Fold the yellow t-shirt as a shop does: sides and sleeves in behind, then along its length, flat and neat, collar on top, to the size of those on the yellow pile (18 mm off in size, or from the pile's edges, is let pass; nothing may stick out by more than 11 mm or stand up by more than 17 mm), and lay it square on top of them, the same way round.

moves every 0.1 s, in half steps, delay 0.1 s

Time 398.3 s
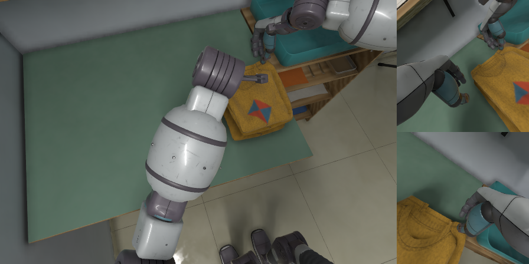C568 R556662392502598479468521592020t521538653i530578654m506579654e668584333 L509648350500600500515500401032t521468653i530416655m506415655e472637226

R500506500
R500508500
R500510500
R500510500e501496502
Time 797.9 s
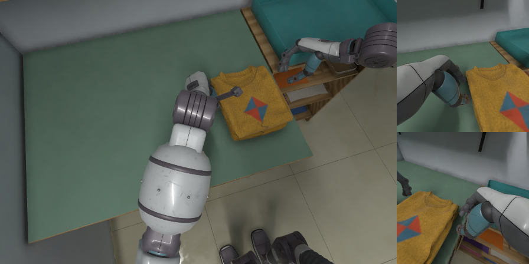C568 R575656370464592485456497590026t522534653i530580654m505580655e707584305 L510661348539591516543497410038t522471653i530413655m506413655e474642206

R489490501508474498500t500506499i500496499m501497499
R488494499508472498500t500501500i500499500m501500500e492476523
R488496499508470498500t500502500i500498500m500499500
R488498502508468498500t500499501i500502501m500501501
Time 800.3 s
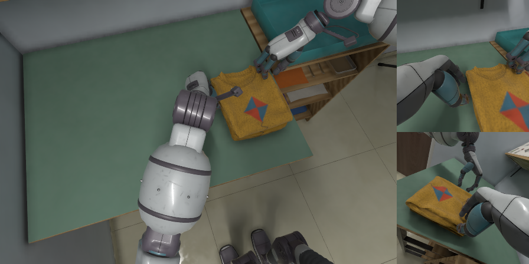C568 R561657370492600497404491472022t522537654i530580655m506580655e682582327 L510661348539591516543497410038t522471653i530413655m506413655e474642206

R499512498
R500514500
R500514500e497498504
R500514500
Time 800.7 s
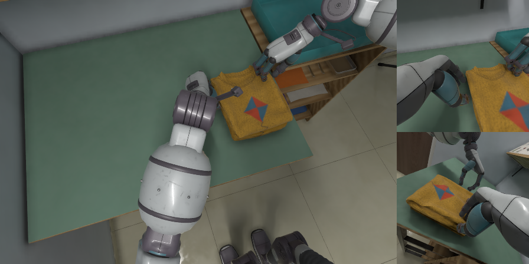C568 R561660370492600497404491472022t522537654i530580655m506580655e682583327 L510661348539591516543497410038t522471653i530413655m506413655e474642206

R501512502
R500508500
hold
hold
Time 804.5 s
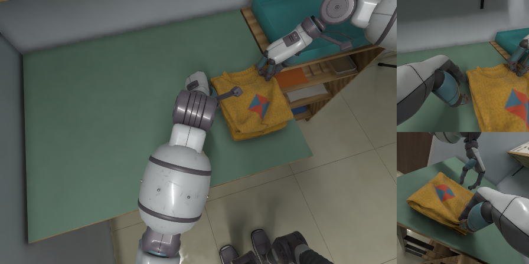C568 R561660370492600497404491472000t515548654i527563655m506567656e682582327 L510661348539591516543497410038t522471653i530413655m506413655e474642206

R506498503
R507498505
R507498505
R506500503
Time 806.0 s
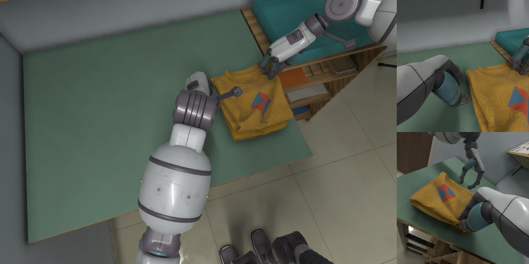C568 R563660371492600497404491472000t515548654i527563655m506566656e683582326 L510661348539591516543497410038t522471653i530413655m506413655e474642206

R497506495
R495504496
R496504497
R498502496
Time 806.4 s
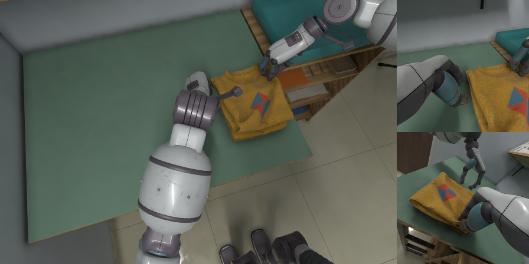C568 R562661370492600497404491472000t515548654i527563655m506566656e683583326 L510661348539591516543497410038t522471653i530413655m506413655e474642206

hold
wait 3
R500502500t508525491i501485494m500491495
Rt507508496i502500499m500502497
Rt506490499i502516500m500515500
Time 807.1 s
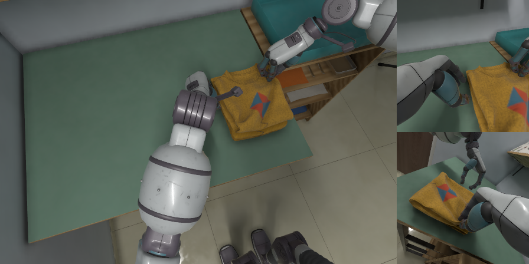C568 R562661370492600497404491472000t515547654i528562655m506566656e683583326 L510661348539591516543497410038t522471653i530413655m506413655e474642206

Rt506486500i502521500m500515499
Rt506484500i501522498m500515500
Rt502491500i501513499m500506499
Rt500497500i500503500m500502500
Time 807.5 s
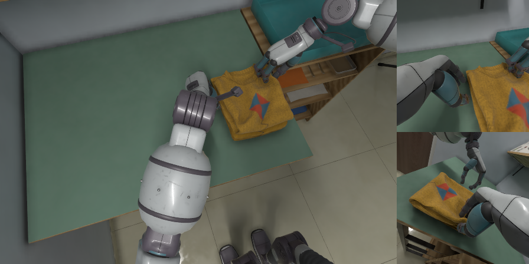C568 R562661370492600497404491472025t521535653i530580654m506581654e683583326 L510661348539591516543497410038t522471653i530413655m506413655e474642206

Rt499501501i500499501
hold
R502502499t500501500
Ri500499500
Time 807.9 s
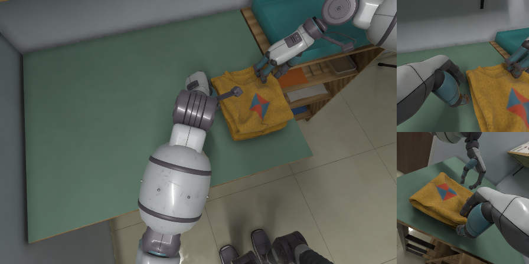C568 R562661370492600497404491472030t521533654i530584655m506583654e683583326 L510661348539591516543497410038t522471653i530413655m506413655e474642206

hold
hold
R503498501
hold
R503496501
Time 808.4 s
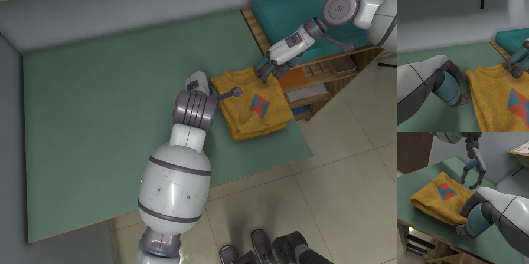C568 R563661370492600497404491472030t522533653i530583655m506583654e683583326 L510661348539591516543497410038t522471653i530413655m506413655e474642206

R503492501
R503484501
R501478502
R501474502
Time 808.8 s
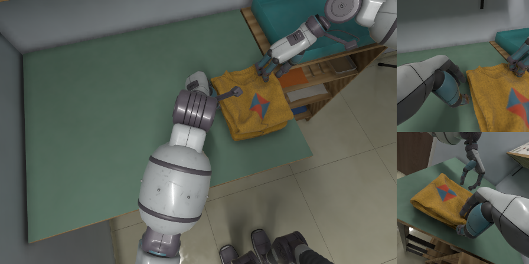C568 R563659370492600497404491472030t522533653i530583655m506583654e684582326 L510661348539591516543497410038t522471653i530413655m506413655e474642206

R503478501
R502490499
hold
hold
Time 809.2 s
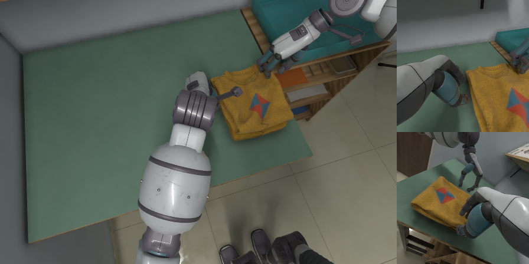C568 R563655370492600497404491472030t522533653i530583655m506583654e685580326 L510661347539591516543497410038t522471653i530413655m506413655e474642206

L501498502
R501500497 L503492501499502503500
R503498496 L506486499498504505500
R503498494 L509480500498504505500
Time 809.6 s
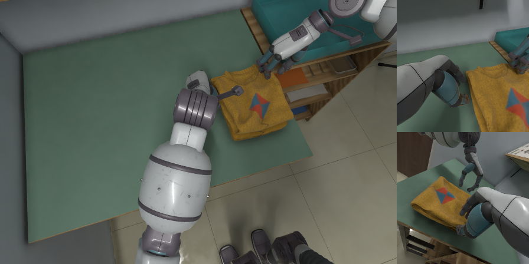C568 R564655370492600497404491472030t522533653i530583655m506583654e685580326 L511660348537591515542498409038t522471653i530413655m506413655e473641207

R504498491 L511478499498504508500
R504498491 L513480500497506511500
R504498491 L516484500497508511500e490492524
R504500491 L523492501497508511500e493494522
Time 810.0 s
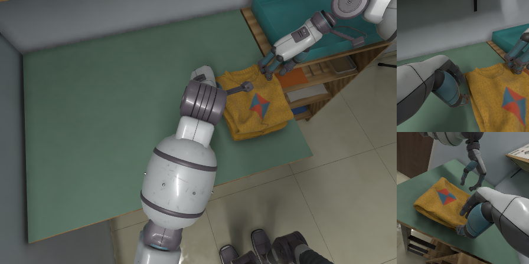C568 R564655368492600497404491472030t522533653i530583655m506583654e687580325 L513656347531594512538499408038t522471653i530413655m506413655e472640212

R504500491 L527498499497508511500
R505498493 L536498499497508511500
R503500494 L540500499497508511500
R502502495 L544502497496508514500
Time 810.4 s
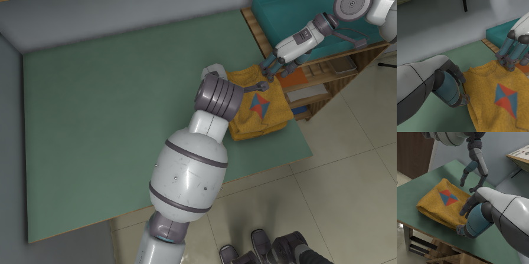C568 R565655366492600497404491472030t522533653i530583655m506583654e688579325 L519655347525596509533500406038t522471653i530413655m506413655e473640215

R502504495 L542500498496508514500
R503508496 L538500498497508511500
R501512497 L533502498497508511500
R501514497e498498501 L524506498497506511500
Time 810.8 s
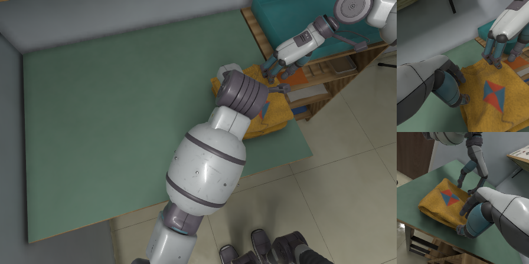C568 R566656365492600497404491472030t522533653i530583655m506583654e688580324 L528656346516599505528500404038t522471653i530413655m506413655e476641221

R501516497 L515506499498504508500
R501516497 L511516499
R500516496 L506526499
R500512500 L504526500
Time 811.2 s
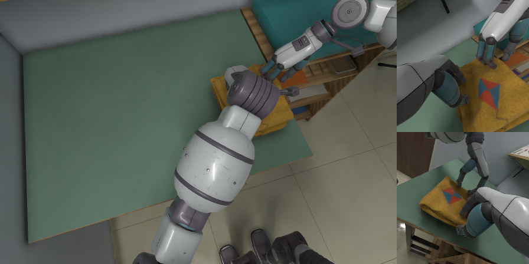C568 R566660365492600497404491472030t522533653i530583655m506583654e688580324 L531659346511599503525500403038t522471653i530413655m506413655e478641223

R500510500 L502520499
L502512499
hold
hold
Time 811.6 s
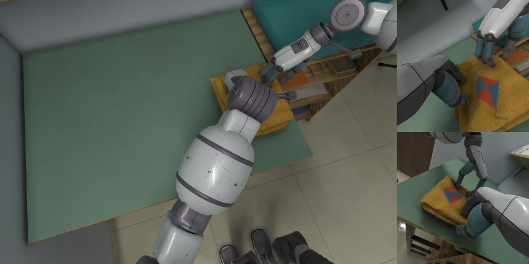C568 R566661364492600497404491472030t522533653i530583655m506583654e688581324 L531662346512599503525500403038t521471653i530413655m506413655e479641221

hold
L498502501
L496502500
L495500498m500499499
L495500498
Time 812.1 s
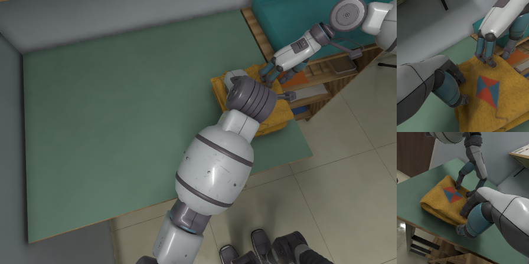C568 R566661365492600497404491472030t522533653i530583655m506583654e688581323 L531662346512599503525500403038t522471653i530413655m506413655e479641221

L493500499
L492500498
L493500499t499500499
L495502498m500500501
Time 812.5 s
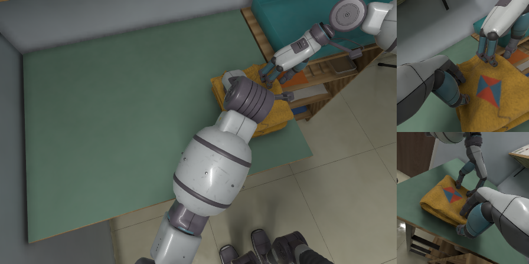C568 R566661365492600497404491472030t522533653i530583655m506583654e688581324 L529662345512599503525500403038t522471653i530413655m506412654e478641220

hold
hold
hold
hold
Lt500501501
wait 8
R501494502 L500492500
R501486502 L499484498e490496507
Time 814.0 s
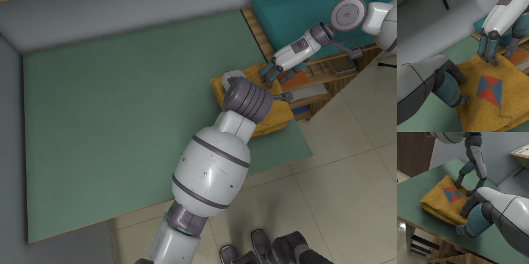C568 R566661364492600497404491472030t522533653i530583655m506583654e688581324 L529662345512599503525500403038t521471653i530413655m506413655e477641220

R499480503 L499478498
R498480501 L500478496
R498482501 L502480495
R499488503 L502486490
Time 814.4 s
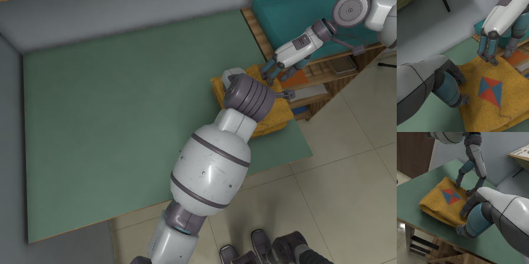C568 R566657365492600497404491472030t522533653i530583655m506583654e688580324 L529657345512599503525500403038t521472653i530413655m506412655e476640221

R498494510 L506490481500498500500
R495496516 L509492475500496500500
R493500524 L512494467500496500500
R494500531 L513496461501496502500
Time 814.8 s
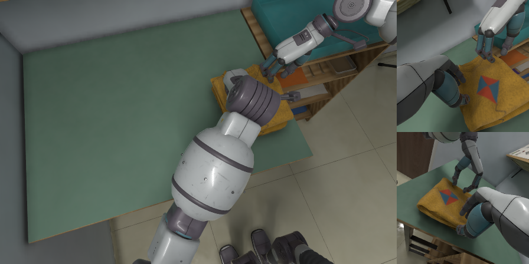C568 R565656367492600497404491472030t522533653i530583655m506583654e687580325 L530655341512599504527500404038t521472653i530413655m506412655e476641219

R492500532 L513498461503496501500
R492500532 L512496464502496499500
R494502526e483496511 L511498469500496500500
R497502520502500499500 L508502477500496500500
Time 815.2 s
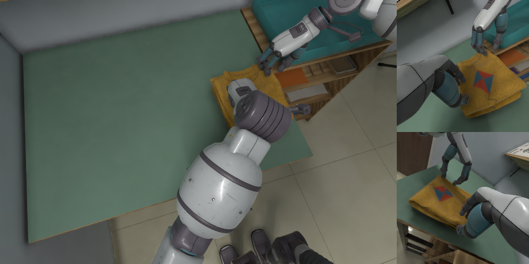C568 R564656375492600497404491472030t522533653i530583655m506583654e682580328 L533654332511599506530502405038t521472653i530413655m506412655e478643211

R498506513 L505510484
R500512504 L502518487
R499516503 L500522491
R500520504 L499526494
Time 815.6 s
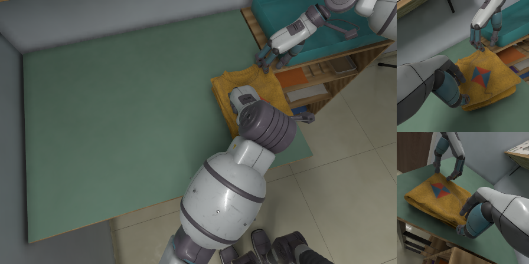C568 R563657377492600497404491472030t522533653i530583655m506583654e681581328 L534656329511599506532502405038t521472653i530413655m506412655e479643208

R501520502 L498526496e494500492
R500516500 L497520499e493498495
R500510500 L497512499
L500502500500500500500
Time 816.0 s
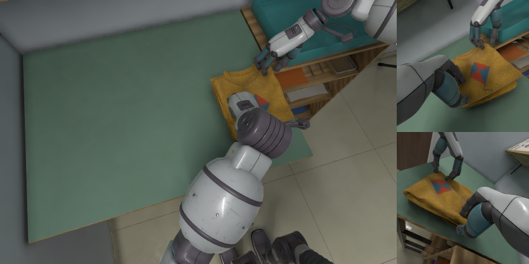C568 R563661377492600497404492472030t522533653i530583655m506583654e680583328 L533662328511599506532502405038t521472653i530413655m506412655e478643206

hold
hold
hold
hold
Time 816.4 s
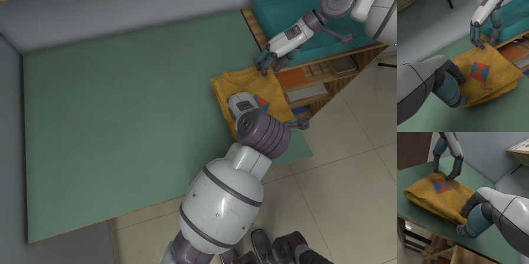C568 R563661377492600497404492472030t522533653i530583655m506583654e680583328 L533662328511599505531502405038t521472653i530413655m506413655e478643206

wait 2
R500494500 L500496500m500501500
R500488500 L500490500
R500484500 L500484500
R500482500 L500482500
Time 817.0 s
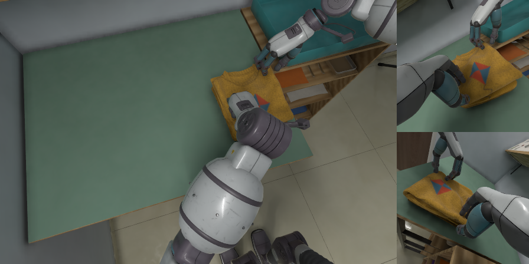C568 R563660377492600498404492472030t522533653i530583655m506583654e680582328 L533660328511599506531502405038t521472653i530413655m506413655e478643206

R500480500 L500482500
R500480500 L498482501m500499500
R500484500 L498484501
R501488502 L500486500
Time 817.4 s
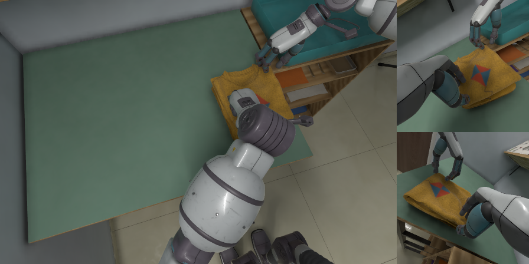C568 R563656377492600498404492472030t522533653i530583655m506583654e681580328 L533656328511599506532502405038t521472653i530413655m506413655e478643208

R500492500
hold
L500500500
hold
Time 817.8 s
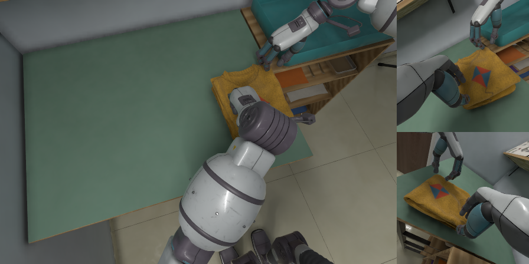C568 R563654377492600497404492472030t522533653i530583655m506583654e682580328 L533655328511599505532502405039t521472653i530413655m506412655e478643208

Rt500498500i500502500m500502500
R503500501498508501500t500496500i500504500m500504500 L496500505
R506500499495516503500 L490500507501498497500
R507500496494520501500 L489498508502498495500
R507500496494522501500 L489498508502498495500
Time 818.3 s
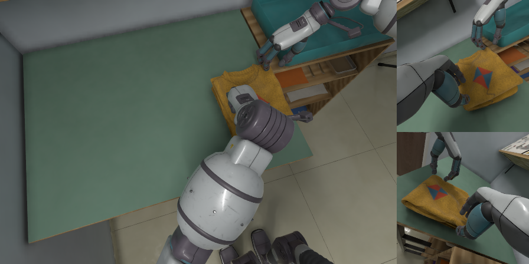C568 R564654377491599496403490480037t521529653i530587655m506587654e683580327 L532655329512599506532502405039t521472653i530413655m506412655e477643209

R508498498492524502500e524490490 L485498510502498495500
R510500497492526502500e526488489 L484498513502498495500
R510500497493526504500 L484498513502498495500
R509500495493526504500 L484500513502496495500
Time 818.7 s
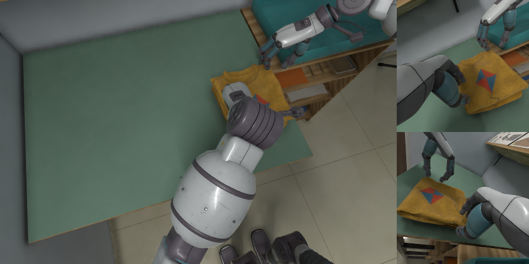C568 R566654376488599492401488501037t521529653i530587655m506587654e689578324 L528654332517598507534501406039t521472653i530413655m506412655e476642208

R509500495490528503500 L484500513501496493500
R511498494490530503500 L482500514501498493500
R512500496490532503500 L481500515503498494500
R511500494490532503500 L481500515503496494500
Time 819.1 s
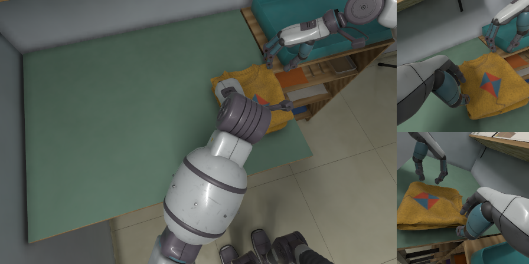C568 R568653375483598487404487525038t521529653i530587655m506587654e695577321 L525654335522597509536500407039t521472653i530413655m506412655e475642208

R512500496492532502500 L481500515502496495500
R512500496492532502500e523484488 L481500515502498495500e488494502
R512500496490532503500e523484488 L479502516502498492500
R511500494490532503500 L479502516502496492500
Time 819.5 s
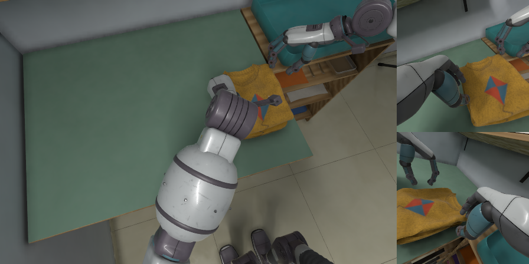C568 R570653374478596485413488548038t521529653i530587655m506587654e700574318 L521654338527596511538500407039t521472653i530413655m506412655e473641208

R511500494490532503500 L479502516502496495500
R511500494490534503500 L481502515502498495500
R511500494490534503500 L481502515503498494500
R511502494490532503500 L482502514502496492500
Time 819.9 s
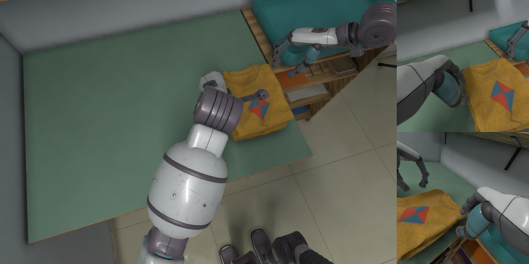C568 R572653373472595484428491569038t521529653i530587655m506587654e704574314 L517655342531594513540499408039t521472653i530413655m506412655e472641208

R511502494490530503500 L484504513501496493500
R511502494492530502500 L486504512502498495500
R510506497492530502500 L486508512503498496500
R509510495492530502500 L487512509503498496500
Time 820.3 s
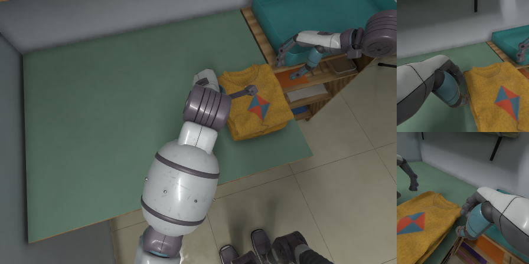C568 R574654372467593485444494583038t521529653i530587655m506587654e706576310 L514655344535593514541498409039t521472653i530413655m506412655e472641208

R509514495492528502500 L489514508500498496500
R508516494492526502500e504516486 L490514507501498497500
R509518495492524502500 L490514507501498497500
R507520496494522501500 L490516507501498497500
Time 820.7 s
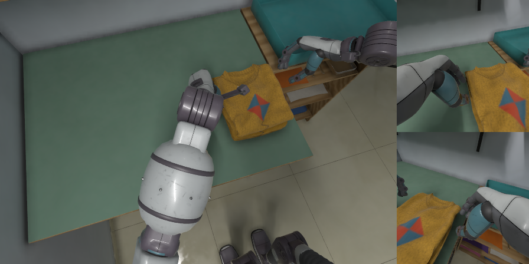C568 R576656371462592486462499593038t521529653i530587655m506587654e707580307 L512658346537592515542498410039t521472653i530413655m506412655e472641207

R507520496494520501500 L492514506503498496500
R504516495496518500500 L496514505
R504508498498510501500 L496508502
L498502501
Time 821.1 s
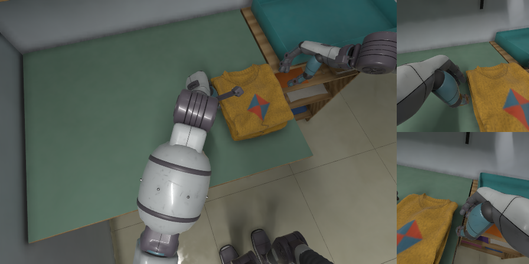C568 R577660370459591488476503597038t521529653i530587655m506587654e707585304 L510661348539591516543498410039t521472653i530413655m506412655e472641206

hold
hold
R497492499501500497500 L504492500498502501500
R493484499501498497500 L506484499499504503500
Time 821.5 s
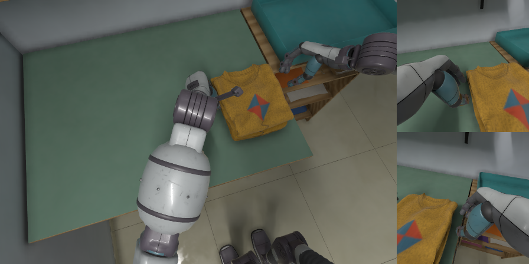C568 R577660370460591488476503597038t521529653i530587655m506587654e707584304 L511661348539591515543497410039t521472653i530413655m506412655e472641207

R488478499503496496500 L509478500498504505500
R488478499502496495500 L512478498498506508500
R484482500502496495500 L518480500498506508500
R478490501503494494500 L521488498498506508500
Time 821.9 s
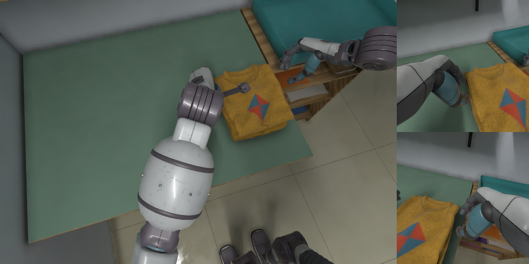C568 R574655370463592488474502596038t521529653i530587655m506587654e706584306 L513656347534593513539498408039t521472653i530413655m506412655e471640210

R470496500503494494500 L529498496498508508500
R463498499503494494500 L535498493498508508500
R457500500503494494500 L541500492498506508500
R453500500503494494500e460518526 L544500490499506507500
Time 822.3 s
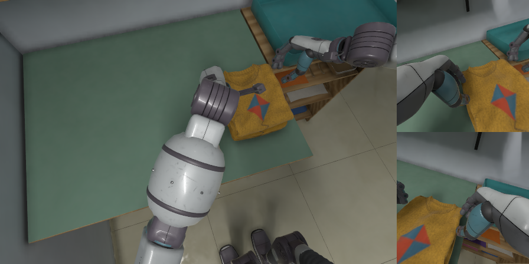C568 R567655370468594489469501595038t521529653i530587655m506587654e699588310 L520656346529595510535499406039t521472653i530413655m506412655e473641213

R453500500503496494500e458516527 L548500488499508507500
R454498499503496494500 L545500487498508508500
R461500498502494495500 L539502488498506508500e508500514
R470500498502494495500 L534502491498506508500
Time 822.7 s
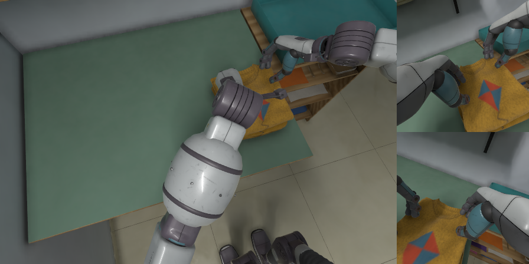C568 R558655370473596490466501594038t521529653i530587655m506587654e693591314 L529656343524597508530500405039t521472653i530413655m506412655e476642215

R480504497503496496500 L524504494497506506500
R487510498503498496500 L516506496497506504500
R493516499 L510512497
R496522500 L506520499
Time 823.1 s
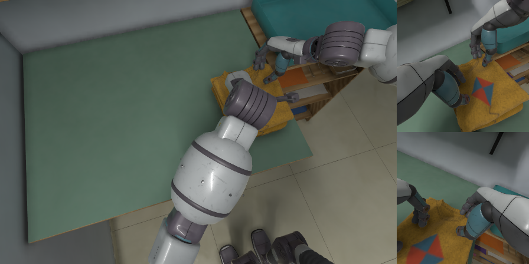C568 R554656370476597490464500593038t521529653i530587655m506587654e688593317 L533657342520598505526500404039t521472653i530413655m506412655e477642217

R499524498 L504524500
R499520498 L500522500
R497512499
L496506497
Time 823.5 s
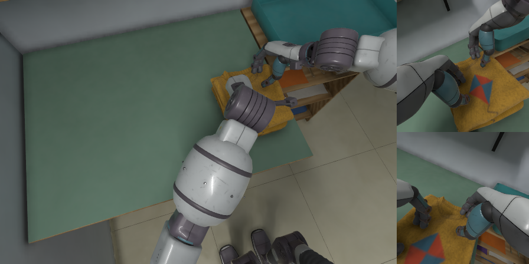C568 R554661370476597490464500593038t521529653i530587655m506587654e686595316 L534662342520598505526500404038t521472653i530413655m506413654e478642215

R495500498 L494502497t500499500
R494502497 L494502497
R494500497m500501501 L494500497
R494500497 L494500497
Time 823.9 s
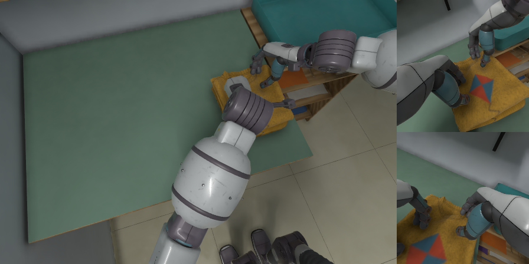C568 R553661369476597490464500593037t521529653i530587655m506587654e686596316 L533662341520598505526500404038t521471653i530413655m506412654e477642215

R494500497 L494502497
R495502498
L497500499m500501500
Lt500501499
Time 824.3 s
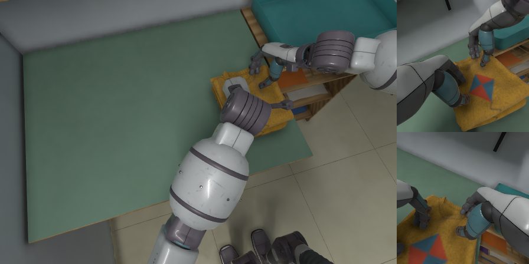C568 R552661369476597490464500593038t521529653i530587655m506587655e685596316 L532662340520598505526500404037t522471653i530413655m506412654e476642214

hold
Lm499500500
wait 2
Lt499502501
Lt500498501i500502500m500501500
Lt500494499i500504499m501502499
Lt500494499i500504499m501503499
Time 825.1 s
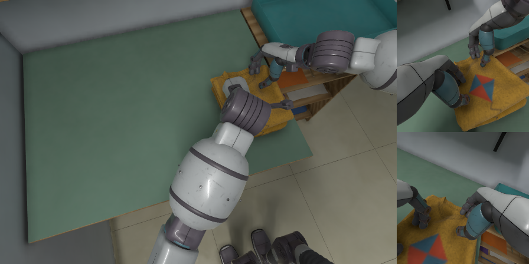C568 R552661369476597491464500593038t521529653i530587655m506587655e685596316 L532662340520598505526500404037t522471653i530414655m505413654e476642214

Lt500497500
Lt500501500m500501500
Rm500500499 Li500500501
Lt500502500m500501501
Li500499501
hold
Rm500501501
R500496500 L500498500
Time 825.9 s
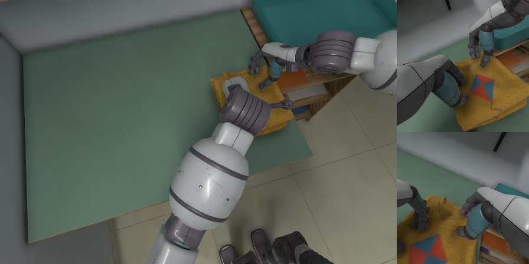C568 R552661369476597490464500593038t521529653i530587655m506587654e685596316 L532662340520598505526500404032t522469653i530416655m506415655e476642214

R500488500 L500490500
R500478500 L500482500
R500474500 L500478500
R503476501m500499500 L497478499500498500500i500498500m500499500
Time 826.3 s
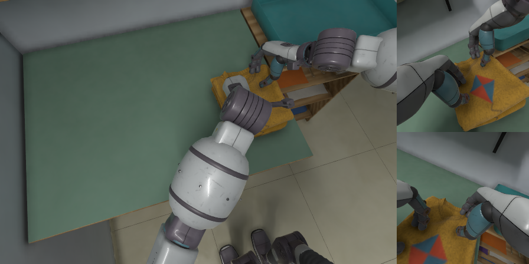C568 R552659369476597491464500593038t521529653i530587655m506588655e685596316 L532660340520598505526500404032t522469653i530416655m506416655e476642214

R507486501499502503500 L496484500501496497500t500502501i500497500m500497500
R513492502497504504500 L489490501502496495500
R523494501497504506500e523486492 L480494504502494492500
R533494503497506506500e535480488 L471496509502492492500
